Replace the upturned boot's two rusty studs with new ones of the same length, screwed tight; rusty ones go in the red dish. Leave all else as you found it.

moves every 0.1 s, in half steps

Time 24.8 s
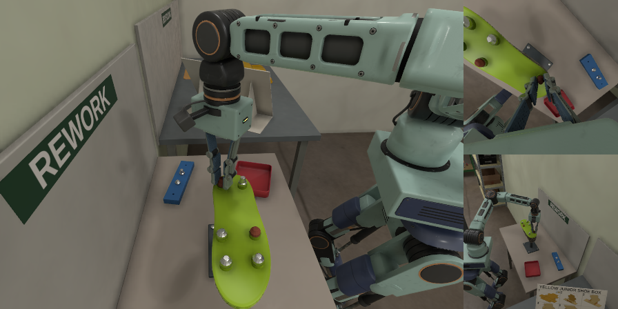C536 R494587350500600499409500542017e570514306

R501500499500392500500
R501498499500390500500e505468515
R501498499500390500500
R500498500500392500500e505466518
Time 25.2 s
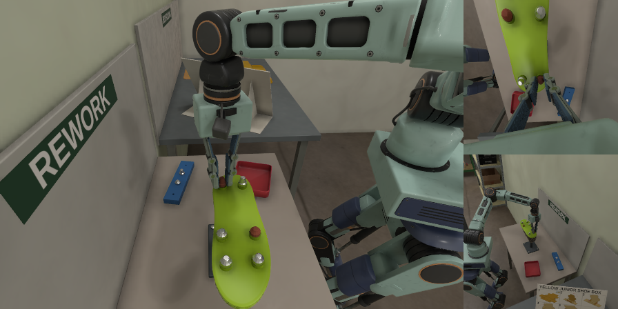C536 R494587350500600499408500461017e571507310

R500498500499390499500
R500498500500390500500e504466523
R501498499500392500500
R501498499500392500500e504464525
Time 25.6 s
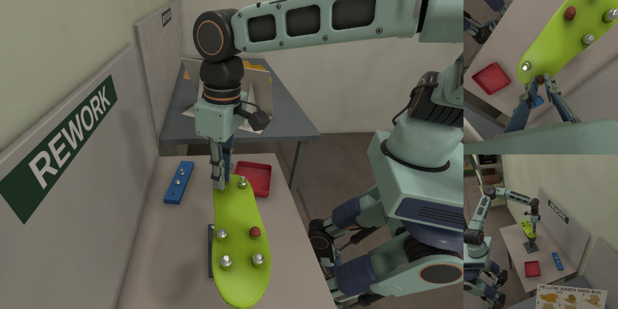C536 R494587350500600500467500406017e572500314

R500498500499392499500
R500498500500392500500e503466530
R500498500500392500500
R500498500500390500500e503468532
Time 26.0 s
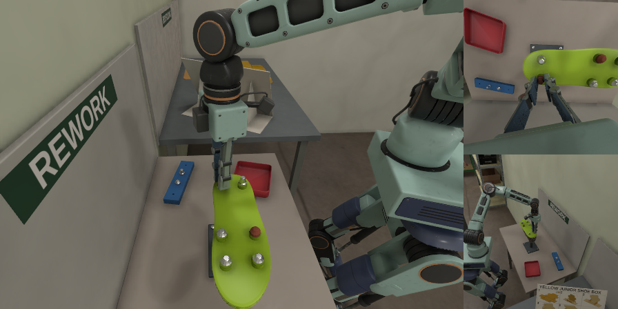C536 R494587350501600499547499412017e573492321

R500498500500390500500
R500498500500392500500e501470534
R500498500500390500500
R500498500500390500500e501472537
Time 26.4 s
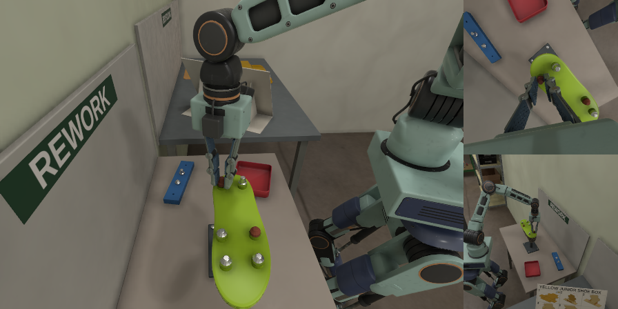C536 R495587350501600499594499466017e573485329

R500496500500392500500
R500496500500390500500e501476537
R500494500499392501500
R500492500500392500500e500480535
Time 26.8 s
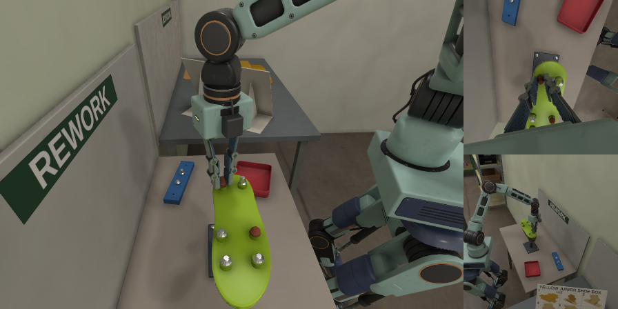C536 R495587350501600500583500556017e573480337

R500490500500390500500e500482535
R500490500500418500500e500484533
R499490499499466501500
hold
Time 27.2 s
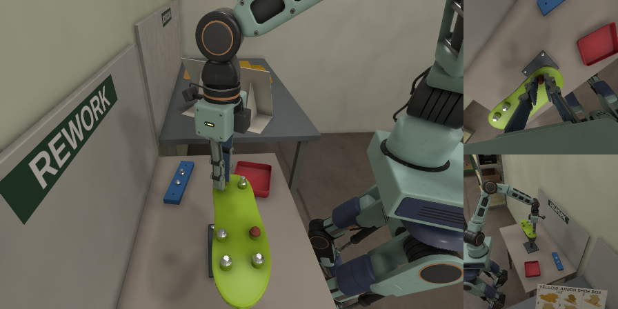C536 R495587350501600500540500592017e572477343

hold
R500500500500500500500
hold
hold
